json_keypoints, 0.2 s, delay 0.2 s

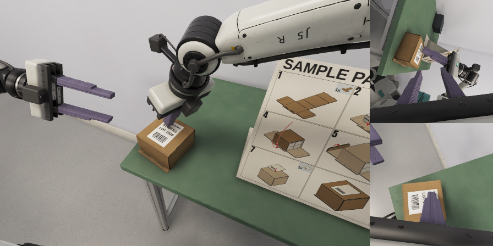R 462 142 89, 26 34 -91, 79 -62 0, 0. L 410 273 155, 8 -97 -22, 39 -17 91, 50. Base. Head 14 46. Camera 148 19 427, 67 17 -72, 24 -97 0
{"right": {"points": [431.1, 101.5, 197.3, 454.4, 148.0, 88.7, 470.1, 135.7, 88.6]}, "left": {"points": [400.0, 389.3, 181.0, 423.2, 266.6, 186.9, 395.8, 278.6, 123.1]}, "base": [0.0, 0.0, 0.000], "head": [0.243, 0.804]}

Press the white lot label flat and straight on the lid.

{"right": {"points": [414.3, 107.9, 189.8, 437.4, 154.6, 81.3, 453.5, 142.1, 81.2]}, "left": {"points": [400.6, 391.6, 183.8, 423.7, 268.8, 189.9, 396.3, 280.7, 126.1]}}
